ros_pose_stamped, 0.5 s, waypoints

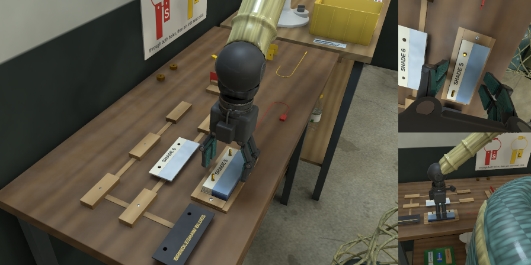R 539 198 48, 2 -1 -100, -100 0 -2, 77. Camera 340 752 580, 35 -71 -61, -89 -46 3
pose: {position: {x: 0.5394, y: 0.1983, z: 0.0482}, orientation: {x: -0.708, y: 0.706, z: -0.010, w: 0.005}}
gripper: {position: 0.0765}

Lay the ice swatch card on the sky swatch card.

pose: {position: {x: 0.6159, y: 0.2039, z: 0.0709}, orientation: {x: -0.708, y: 0.706, z: -0.011, w: 0.005}}
